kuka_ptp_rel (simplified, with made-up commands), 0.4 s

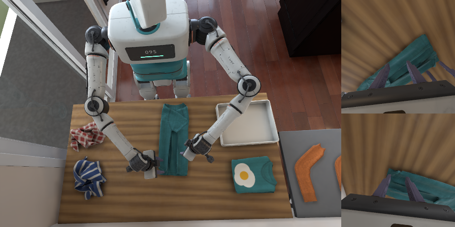R joints 78 5 -94 44 -84 66 -59, 603 -11 847, 4 27 -96, -99 -9 -7, 52. L joints 87 32 -107 78 -74 64 -86, 514 131 859, -8 -26 -96, 81 -58 9, 61. Torso joints 401. Base. Camera 635 114 1899, -30 -6 -95, 3 100 -7

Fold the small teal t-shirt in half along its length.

R: PTP_REL {A1 -0.99, A2 2.35, A3 0.99, A4 2.45, A5 0.46, A6 -3.00, A7 6.74}
R: GRIP(49.3)
L: PTP_REL {A1 -2.58, A2 -2.63, A3 2.08, A4 -10.01, A5 3.78, A6 -1.33, A7 7.00}
L: GRIP(52.9)
